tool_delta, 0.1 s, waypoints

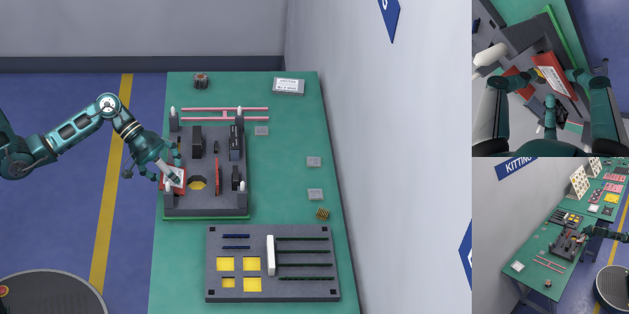R -159 1271 1194, 51 86 1, -44 25 86, 49, tips 0 -33 152, 28 16 153, -28 16 152. Base. Camera 1351, 1 71 70, 100 -1 0

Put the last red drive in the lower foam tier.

R485491496491517500500t500500501i500500500m500500501 B499500500
